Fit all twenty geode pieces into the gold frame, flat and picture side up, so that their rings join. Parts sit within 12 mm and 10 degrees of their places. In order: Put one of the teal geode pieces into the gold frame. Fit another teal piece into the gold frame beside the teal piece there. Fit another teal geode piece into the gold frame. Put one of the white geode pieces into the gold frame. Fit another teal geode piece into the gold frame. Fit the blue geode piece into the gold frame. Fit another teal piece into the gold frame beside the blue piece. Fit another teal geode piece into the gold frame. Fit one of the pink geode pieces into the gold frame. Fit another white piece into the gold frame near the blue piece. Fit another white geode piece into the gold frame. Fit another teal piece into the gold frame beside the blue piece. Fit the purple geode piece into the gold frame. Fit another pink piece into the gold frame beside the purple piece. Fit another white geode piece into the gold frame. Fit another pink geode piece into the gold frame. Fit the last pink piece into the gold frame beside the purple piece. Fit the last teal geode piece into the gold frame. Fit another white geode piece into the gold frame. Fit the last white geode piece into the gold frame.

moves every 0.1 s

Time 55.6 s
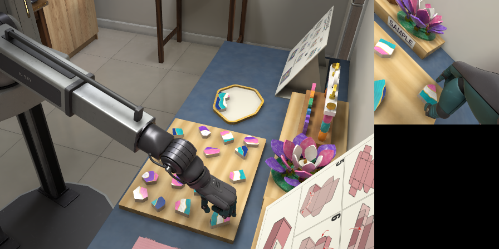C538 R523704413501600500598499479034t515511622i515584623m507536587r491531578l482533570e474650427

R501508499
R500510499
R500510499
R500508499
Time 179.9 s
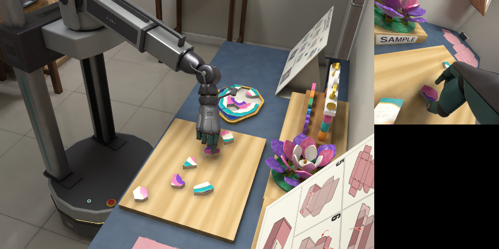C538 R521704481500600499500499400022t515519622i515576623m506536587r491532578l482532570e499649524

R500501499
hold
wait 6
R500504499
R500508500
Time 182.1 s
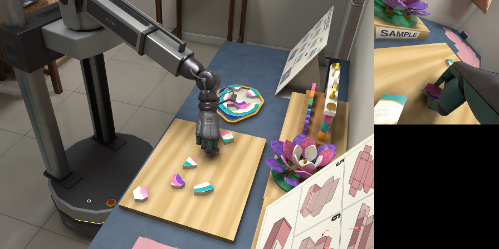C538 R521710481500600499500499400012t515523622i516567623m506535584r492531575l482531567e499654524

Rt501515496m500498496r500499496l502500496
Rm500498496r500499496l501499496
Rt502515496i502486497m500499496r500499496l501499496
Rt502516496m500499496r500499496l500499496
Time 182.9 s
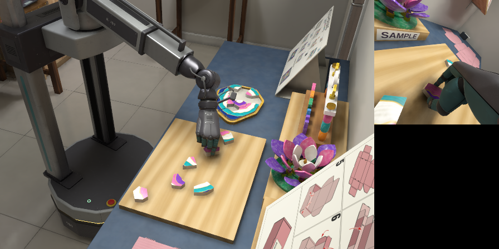C538 R522708482501600499501499400010t515524622i516567623m507532574r492528567l483530558e498653524

R509487517500492500500m500500497r500500497
R517486531500486501500
R523487543500480500500
R528491552500476500500m500501498r500501498l501500500
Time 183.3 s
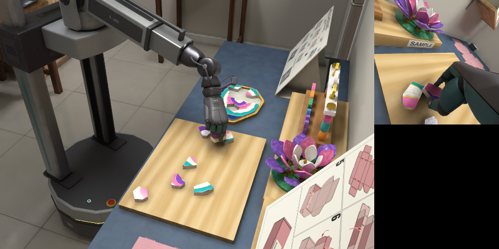C538 R529703496501600498523498403010t515524622i516567623m507532572r492528565l483531557e499648534

R530495556500474500500
R531499559501473500500
R531500558501472500500
R531501558501472500500
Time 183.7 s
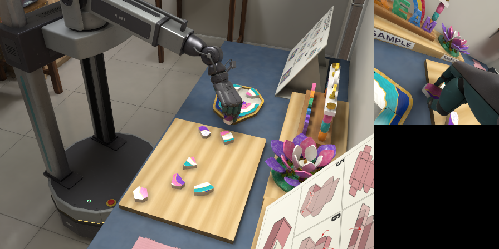C538 R542702521500600498559498419011t515524622i516567623m507533570r492529565l483531557e501647550

R531501558501473499500
R531501559501473499500
R532502559501472500500
R531505556501473500500
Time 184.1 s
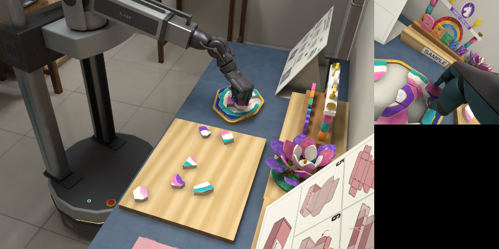C538 R555703545500600498585498448011t515524622i516567623m507533570r492529565l483531556e505647564

R529508553501475499500
R523509543501479499500
R517510531501484500500
R510509517502491500500
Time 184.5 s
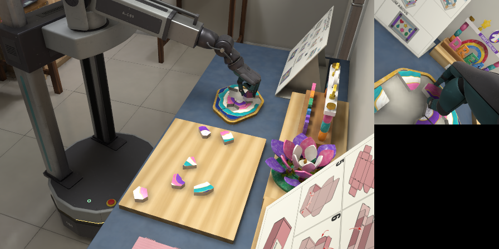C538 R564706562501600498596499472011t515524622i516567623m507533570r492529565l483531556e512650572

R505506507
R501503501
hold
hold
hold
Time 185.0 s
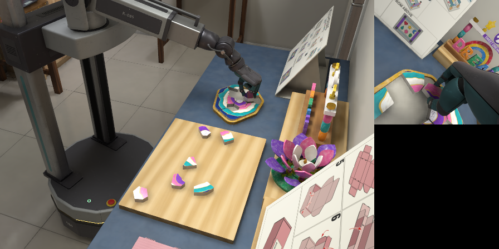C538 R564708563501600499596499473011t515524622i516567623m507533570r492529565l483531556e513651572

R500501499500499500500
R500503499
R500504498
R499504498
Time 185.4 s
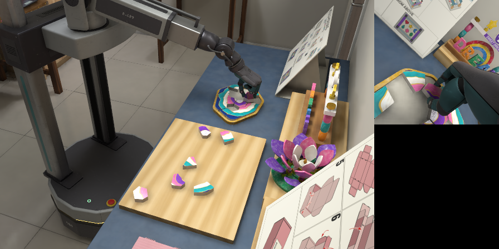C538 R564709563501600499597498474011t515524622i516567623m507533570r492529565l483531556e513652572

R499505499
R500505499
R500505499
R500505499
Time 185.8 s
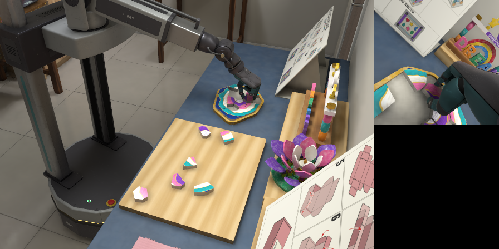C538 R564711563501600499597499474011t515524622i516567623m507533570r492529565l483531556e513654572

R500505499
R500504499
hold
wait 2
R500501499t501508498i501493499
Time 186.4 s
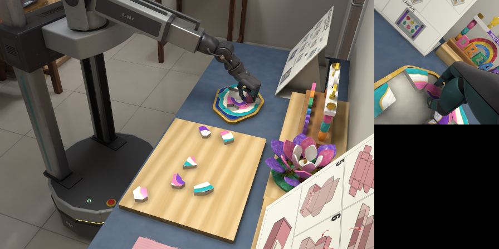C538 R564712563501600499597498474011t515524622i516567623m507533570r492529565l483531556e513655572

Rt500499500i500499500r500500501
Ri500501500r500500501
Rt500499500r500500499
Ri500501500r500500499
Rt500499500i500501500
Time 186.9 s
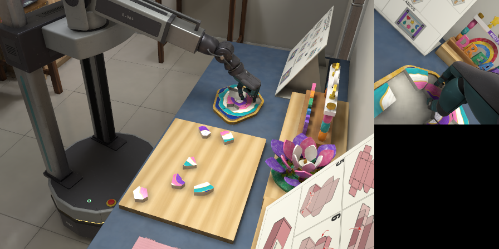C538 R564713563501600499597498474014t515522622i515569623m507533570r493529565l484531557e513656572

Rt500495500i500505500m500500501r499500500l500500501
Rt500494500i500508500m500502505r499500504l499500506
Rt500496500m500501510r500499506l500499507
Rt500499500m500500509r500502508l500501509
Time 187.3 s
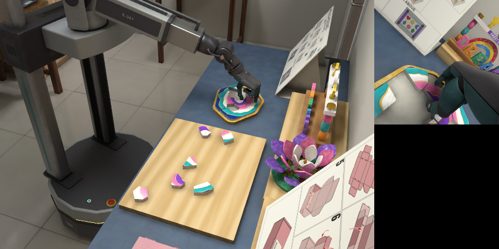C538 R564713563501600499597498474023t515517622i516576623m507534575r492529569l483530561e513656572

Rm500502509r500502506l500501504
R500496499m499502507r499502505l500501503
R500491499l500501502
R500487499m500501503r499501503l500501505
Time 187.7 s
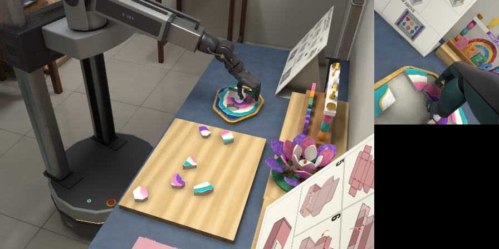C538 R564711563501600499597498474024t515517622i516577623m506535585r491530576l483531566e513654572

R500486498m500501502
R500487498
R500490499
R500494499
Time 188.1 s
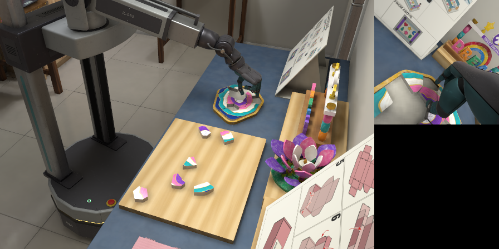C538 R564706563501600499597498474024t515517622i516577623m506536587r491532579l482532570e512650572

hold
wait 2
Rt500499500i499502500
Rt500494501i499508499
Rt500484501i500517498
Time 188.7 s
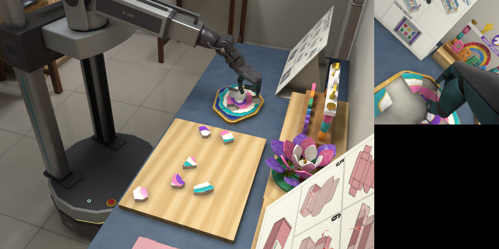C538 R564705563501600499597498474027t515516622i515580623m506536587r491532579l482532570e512649572

Rt500477500i500522496
Rt500479499i500518496
Ri500510497
hold
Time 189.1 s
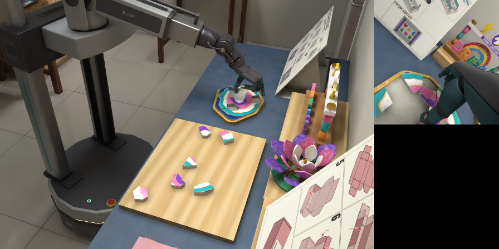C538 R564705563501600499597498474062t515492622i515602619m506536587r491532579l482532570e512649572

hold
hold
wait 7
R497500495500497500500t500503500i500488501
R493500488500494500500t500506500i500481494
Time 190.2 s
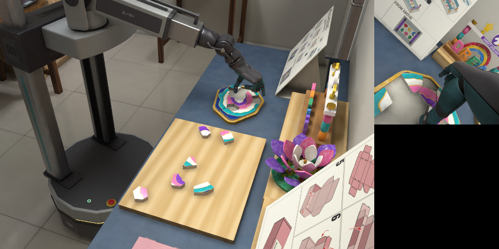C538 R564705562501600499597499476063t515491622i515600619m506536587r491532579l482532570e512649571

R485500476500487500500t500509500i500480488
R477500464500480501500t500511500i501485487
R470500454500473501500t500510497i501496493
R467500448500469500500t500511490i501497496
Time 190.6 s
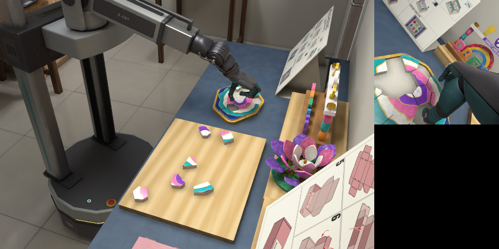C538 R555705549501600499600499502040t515503622i516579607m506536587r491532579l482532570e505649554

R466500445500467500500t500510487
R465500444500467501500t501510488
R465500444500467501500t500505494
R465500444500467501500t501505496
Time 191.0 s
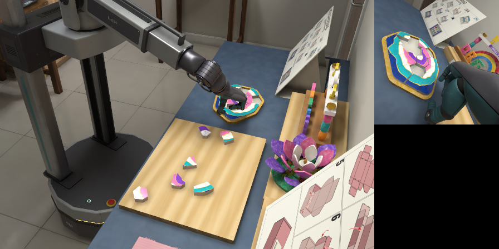C538 R540705527501600499588499547027t516515608i516578605m506536587r491532579l482532570e498650525

R464500444500467501500t499500501i500498500r500500499
R464501445500467502500t500503499i501495499m500499497r501499496l500500499
R464501444500467502500t500501499i500499500m501500500r500500499l500501501
R465500444500467502500t501502498i500501500m500500501
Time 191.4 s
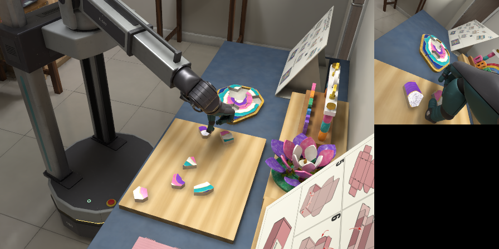C538 R525705504502600500557499582023t516518607i517575605m506536585r491531577l482532569e495650497

R465500444500467502500
R465501444499467502500
R466503446499468502500l500500501
R468504450499470502500
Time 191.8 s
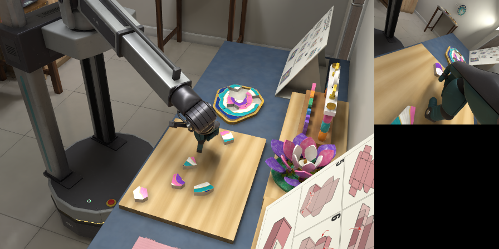C538 R511705481502600500514500599023t516519606i517577605m506536587r491532578l482532570e495651472

R474506459499476502500
R481507470499482502500
R490507483499490502500
R496505492499495502500
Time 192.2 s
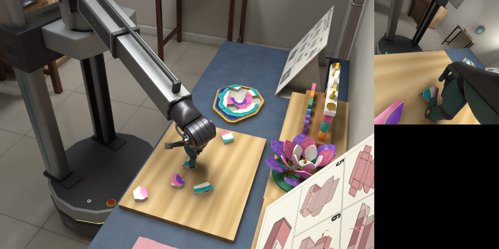C538 R502708468501600500487500599023t516519606i517577605m506536587r491532579l482532570e495653461

R499503498
hold
hold
hold
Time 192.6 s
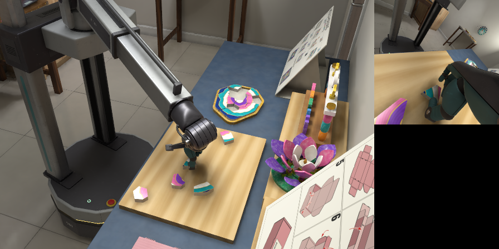C538 R502709468500600499486501599023t516519606i517577605m506536587r491532579l482532570e496654461

hold
R501500500
R501500501
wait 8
R501504500
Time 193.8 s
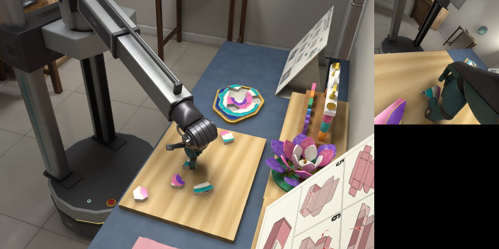C538 R502709468500600499486501599023t516519606i517577605m506536587r491532579l482532570e496654461

R501508500
R500508500
R500505500
R500503500
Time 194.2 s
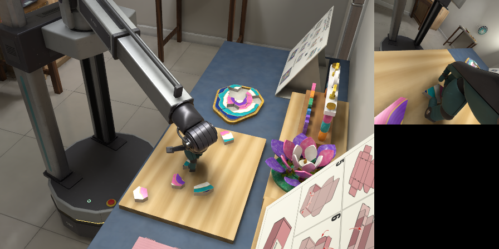C538 R502711468500600500486500599023t516519606i517577605m506536587r491532579l482532570e496656461

Rt500502499i500499500
Rt500505498i500495500
R500501499t501508498i501492500
Rt501504499
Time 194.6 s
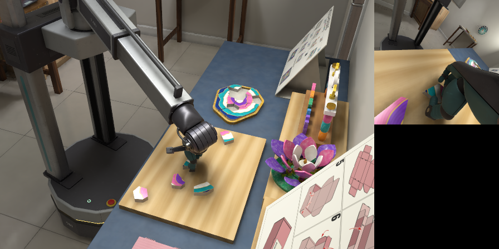C538 R502712468500600499486501599016t517523604i517573605m506536587r491532579l482532570e496657461

Rt501504499
Rt500499500i500499500
Rt500502499i500497499m500500498r500499497l501500499
Rt500505499i501494498m500498496r500499496l501499496
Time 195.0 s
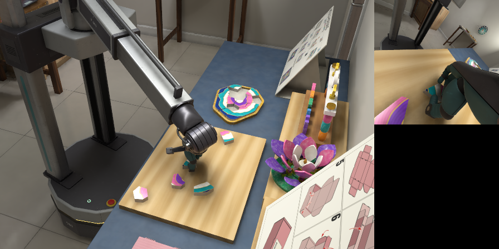C538 R502712468500600499486501599015t517524604i517571605m506536586r491531578l482532569e496657461

Rt500506498i501493497m500498496l502499496
Rt500507498i501492497m500498496r500499496l502499496
Rm500498496r500499496l502500496
Rm500498496r500499496l501499496
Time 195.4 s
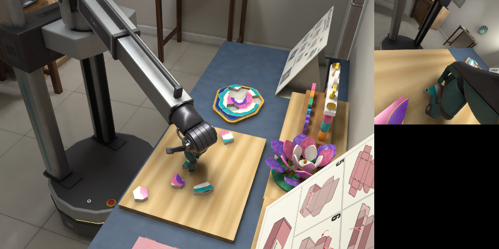C538 R502712468500600499486501599013t517524604i517571605m506534582r491530574l484531564e496657461

Rm500499496r500499496l501499496
R501500500m501499496r500499496l500499496
R501497500m501499496r500499496
R501494501500501500500m500499496r500499496
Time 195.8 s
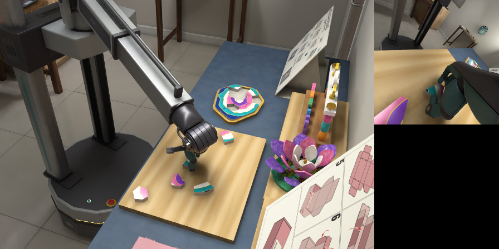C538 R502712468500600499486501599012t517524604i517571605m507532577r491529570l484530559e496657461

R503490507500503500500m500499496r500500496l500501499
R506487514500506500500m500500497r500500496l500501499
R511486526500511500500
R516487537500516500500m500501498r500500496l500500499
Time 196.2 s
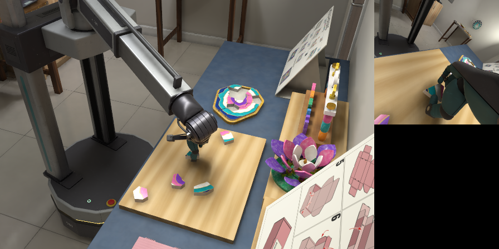C538 R505707474500600499495501600012t517524605i517571605m507531573r491529566l483531557e496652466

R519491545500519500500
R521495548500520500500
R522498550500521500500m500501498
R522499551501521499500
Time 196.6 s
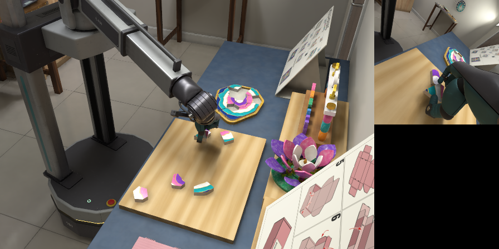C538 R513704494499600498523502597013t517524605i517571605m507532571r492529565l483531556e495649485

R522500551501521499500
R521500550501521499500
R521500550500522499500
R521500550500522499500
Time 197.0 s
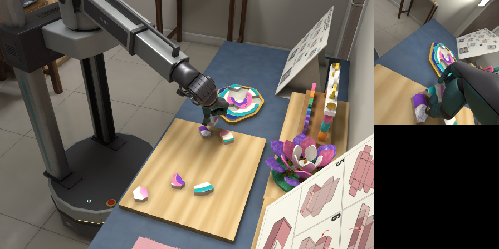C538 R523704517500600499555501584013t517524605i517571605m507533570r492529565l483531556e494649506

R522500550500521499500
R522500551501521499500
R522500551501521499500
R522501550500521499500
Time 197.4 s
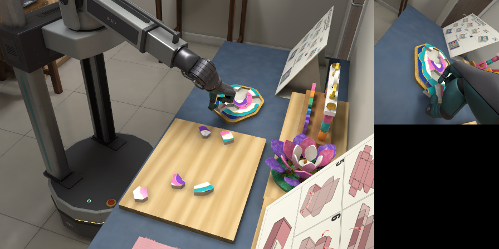C538 R532704539500600499577501564013t517524605i517571605m507533570r492529565l483531556e494648529

R522501550500521499500
R522500550500521499500
R521500550500522499500
R521502550500521499500
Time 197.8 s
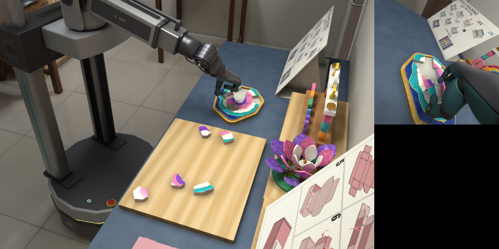C538 R541704560500600499593501537013t517524605i517571605m507533570r492529565l483531556e495648553

R521505549500520499500
R520508545500519499500
R517509537500516499500
R512509527501512499500
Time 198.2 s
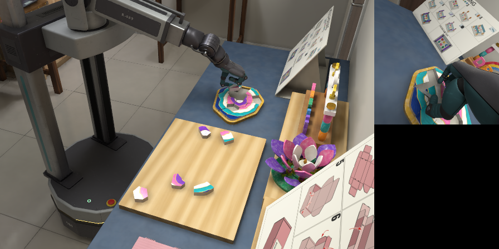C538 R549707577500600499599500513013t517524605i517571605m507533570r492529565l483531556e498650574

R507508515
R503506505500502499500
R501503500
R500501499
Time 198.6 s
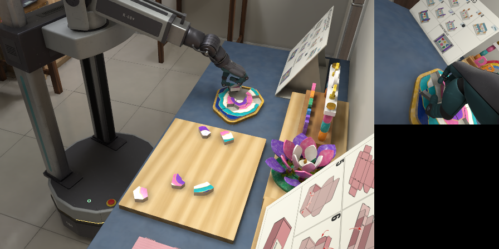C538 R550710580501600499600499509013t517524605i517571605m507533570r492529565l483531556e499652579

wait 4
R500500498
hold
hold
hold
R499501499500501501500
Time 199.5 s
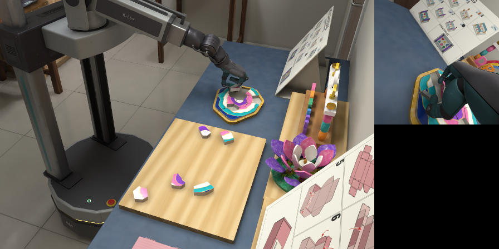C538 R550710580501600499600499509013t517524605i517571605m507533570r492529565l483531556e499652578

R499502498500502501500
R500503499
R500504499
R500504499
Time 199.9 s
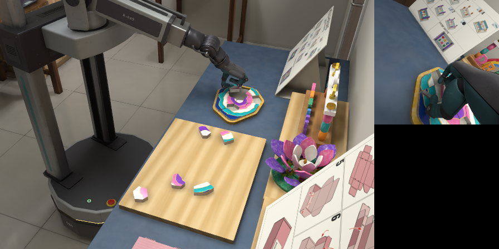C538 R550711580500600499600500508013t517524605i517571605m507533570r492529565l483531556e499653579

R500504499
R499504499
R499504500
R498504501
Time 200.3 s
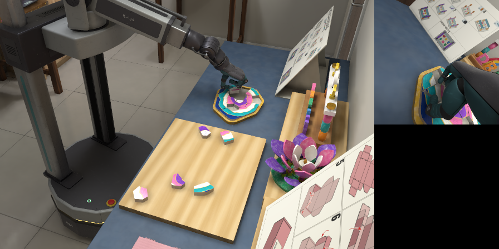C538 R549713580500600499600500508013t517524605i517571605m507533570r492529565l483531556e499654579

R498503502
hold
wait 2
Rt500504499i501496499r500500499
Rt500501500i500501500r500499500
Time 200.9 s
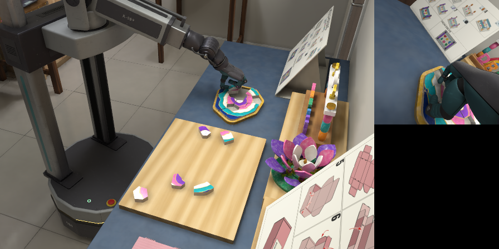C538 R549713581500600499600500508013t517524605i517571605m507533570r492529565l483531556e499655580

R500501499t500499500r499500500
Rr500500499
Rt500498500i500502500m500500502r500501501l500500502
Rt499496501i499504500m500501508r500500504l500499505
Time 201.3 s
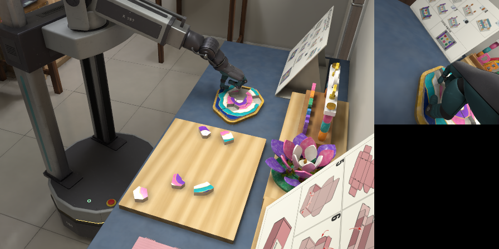C538 R549714581500600499600500508014t517523605i517572605m507533570r491528565l483531556e499655580

Ri499504500m500501511r500502509l500501507
Rm499502511l500501510
Rt500499500m499503508r500502506
Rm499502506l500501503
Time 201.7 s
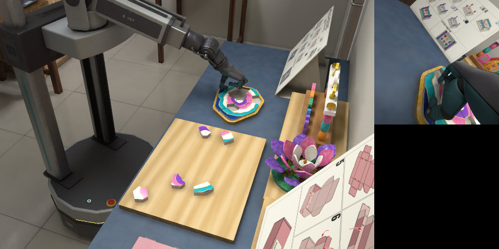C538 R549714581500600499600500508020t516520606i516576605m506535583r492530575l483531566e499655580

Rr500501503l500501502
Rl500501502
Rm500501501l500501504
hold
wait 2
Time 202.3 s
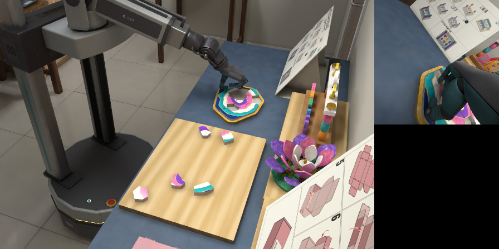C538 R549714581500600499600500508021t516520605i516576605m506536586r492532578l482532570e499655580

R498497493t500499500i500501500l500500501
R495493486500498500500
R489489472500496500500
R483487459501495500500
